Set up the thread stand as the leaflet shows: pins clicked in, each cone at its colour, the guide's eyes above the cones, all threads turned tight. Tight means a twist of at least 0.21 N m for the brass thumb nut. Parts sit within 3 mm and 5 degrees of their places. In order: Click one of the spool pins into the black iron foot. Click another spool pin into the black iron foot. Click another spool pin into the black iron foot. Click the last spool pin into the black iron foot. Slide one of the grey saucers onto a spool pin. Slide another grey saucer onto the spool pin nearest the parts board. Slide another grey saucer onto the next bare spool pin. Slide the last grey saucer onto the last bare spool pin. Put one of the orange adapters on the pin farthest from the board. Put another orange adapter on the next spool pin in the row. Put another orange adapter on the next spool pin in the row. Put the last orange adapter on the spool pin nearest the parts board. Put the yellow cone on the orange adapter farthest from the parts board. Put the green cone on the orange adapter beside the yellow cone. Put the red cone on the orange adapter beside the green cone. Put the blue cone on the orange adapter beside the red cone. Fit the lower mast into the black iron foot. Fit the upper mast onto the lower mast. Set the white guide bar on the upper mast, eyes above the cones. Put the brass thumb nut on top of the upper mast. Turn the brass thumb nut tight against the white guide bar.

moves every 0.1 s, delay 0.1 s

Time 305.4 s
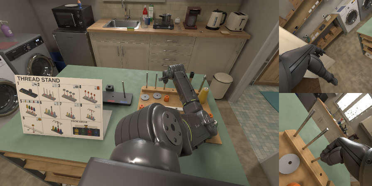C542 R539629420507598518482484597000t513533604i519539604m505546605r492533549l483532545e553601318 L397536205500600500599500484081t513510603i518411604m503410605r489410602l476412586e456498134 E420542

R497473505501499500500
R491476515501497500500
R485481526500495500500
R476488538500493500500
R469494545500492500500
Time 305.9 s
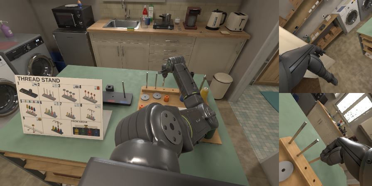C542 R537619425507598518479483596000t513533604i519540604m505546605r492533549l483532545e553596323 L397536205500600500599500484081t513510603i518411604m503410605r489410602l476412586e456498134 E420542

R461497542501491500500
R454497533501491499500m500497499
R446497516501490499500
R440497502501490500500
R436498492501490500500
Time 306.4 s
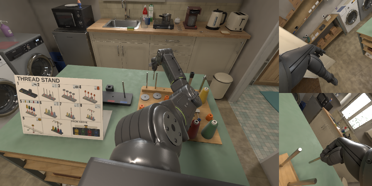C542 R520618440505598519467484593000t512533604i520540604m505547606r492533549l483532545e541588338 L397536204500600500599500484081t513510603i518411604m503410605r489410602l476412586e456498133 E420542

R434499486500490501500
R435501479500490501500m500497498
R437502473500490501500e495506499
R442503465500490500500
R445504459500489500500
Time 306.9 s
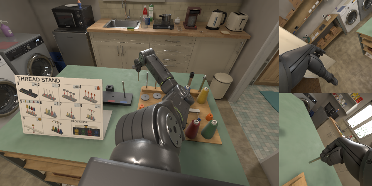C542 R493618434502598520454483587000t512533603i520540604m506547606r492533549l483532545e536591340 L397536204500600500599500484081t513510603i518411604m503410605r489410602l476412586e456498133 E420542

R447505455500489501500
R448506453499489501500
R448506453499490501500m500497499
R450507454499490501500
R455507459499491501500
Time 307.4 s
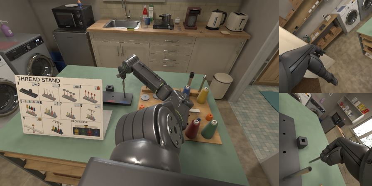C542 R470621417500598520442483579000t512534603i520540604m506548606r492533549l483532545e536595337 L397537204500600500599500484081t513510603i518411604m503410605r489410602l476412586e456498134 E420542

R463507465499492501500
R475506475
R485504484500496501500m500498499
R493503492500498500500
hold
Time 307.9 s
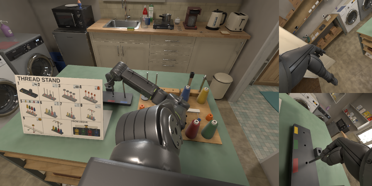C542 R456624404498598520434484574000t512534603i520540604m506548606r492533549l483532545e533598336 L397537205500600500599500484081t513510603i518411604m503410605r489410602l476412586e456498134 E420542

hold
hold
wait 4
R502499498
hold
R502500497499500499500
